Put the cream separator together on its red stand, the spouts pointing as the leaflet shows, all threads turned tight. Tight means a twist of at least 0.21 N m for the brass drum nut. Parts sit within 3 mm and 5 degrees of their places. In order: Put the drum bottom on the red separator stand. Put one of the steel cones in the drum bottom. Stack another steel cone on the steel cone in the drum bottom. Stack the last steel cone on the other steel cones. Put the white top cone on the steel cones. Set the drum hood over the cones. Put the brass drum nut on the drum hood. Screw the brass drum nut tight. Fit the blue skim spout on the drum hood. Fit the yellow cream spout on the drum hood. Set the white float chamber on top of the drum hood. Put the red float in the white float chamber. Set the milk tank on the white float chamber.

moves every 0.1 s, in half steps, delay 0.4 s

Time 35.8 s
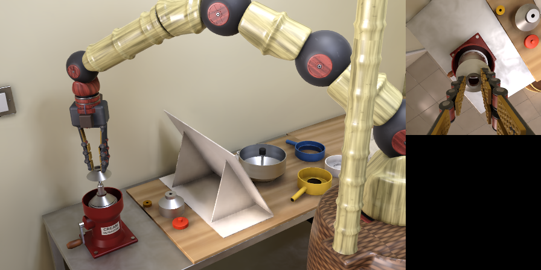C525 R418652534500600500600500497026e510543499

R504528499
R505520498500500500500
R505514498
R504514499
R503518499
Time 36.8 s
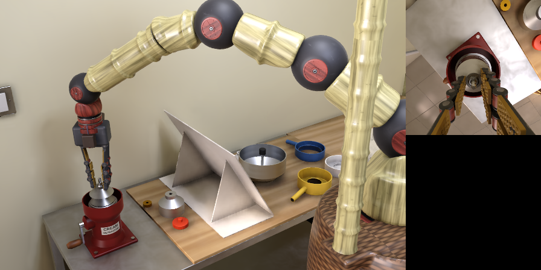C525 R418667534500600500600500497026e507551500

hold
R503500497500500500516
hold
hold
hold
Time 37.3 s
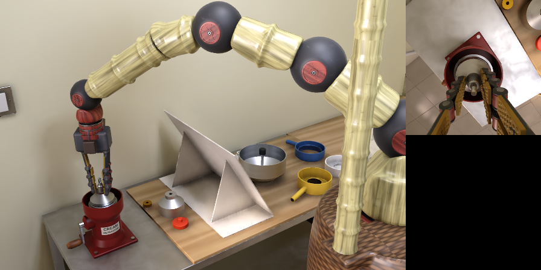C525 R418671535500600500600500497026e506553501

R504494499
hold
hold
hold
hold
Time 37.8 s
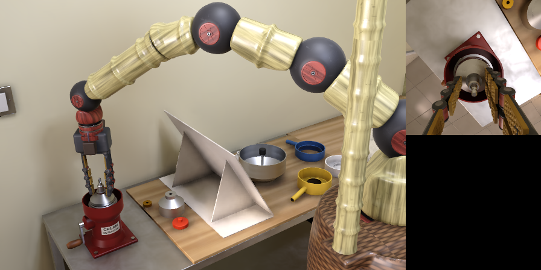C525 R417672534500600500600500497042e506553501

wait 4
R504460499
R504426499500500500504
R509406505
R523422513500502500500
R544438537500504500500
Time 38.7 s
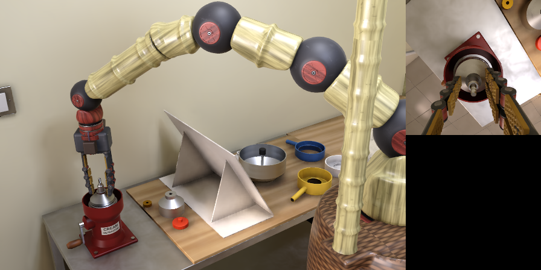C525 R418671534500600500600500497042e506553501

R567454560500504500500
R589464579498506499500
R598464587498506499500
R600464587500506500500
R598462587501506498500
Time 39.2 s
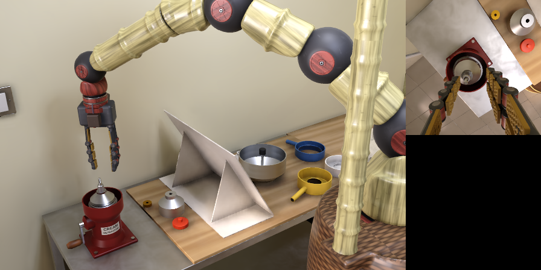C525 R424653540500600500600500496046e512542501

R598460587501508498500
R598460587501508498500
R598462588501508498500
R600468589501510498500
R599474591501510498500
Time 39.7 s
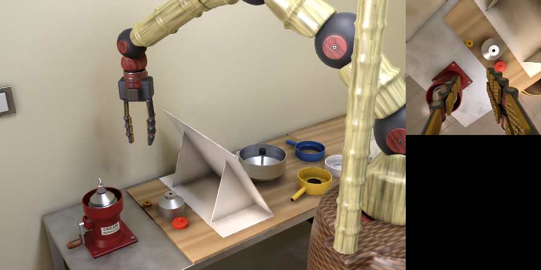C525 R448644563499600499600501490046e528530510

R602482590501510498500
R599494591503510499500
R597510590502510501500
R593532589500510500500
R588550585501510498500
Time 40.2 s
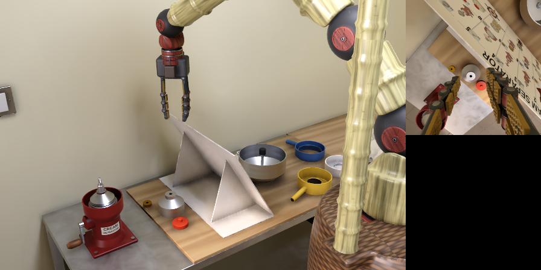C525 R474636587500600499598500482046e542523519

R583566583501510498500
R578574579503508499500
R577580577503508499500
R577578577502508501500
R578576579502510501500
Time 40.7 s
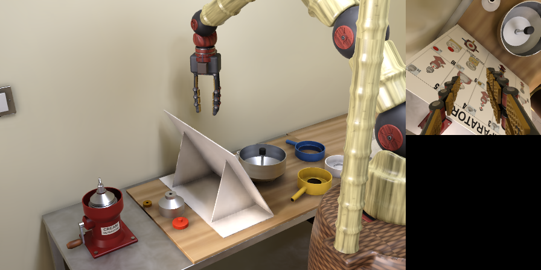C525 R498644611500600499596500473046e552527532

R577574581502510501500
R577574581503508499500
R577572581503508499500
R577572581503508499500
R575574580502506501500
